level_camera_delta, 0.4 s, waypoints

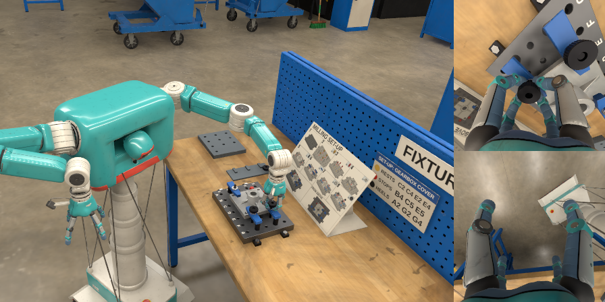R -387 913 967, -1 100 1, 49 0 87, 126, tips 0 -73 123, 72 0 123, 0 72 123, -72 0 123. L 234 991 1215, -1 100 0, -88 -1 -47, 18, tips 0 16 122, 15 0 121, 0 -15 121, -15 0 121. Base. Camera 1079, 3 53 85, 100 -6 0

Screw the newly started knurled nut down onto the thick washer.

R499500500500500500500t500500500i500500500m500500500r500500500 L501493499500545499485t500481488i476501484m500525483r524501484 B500500500
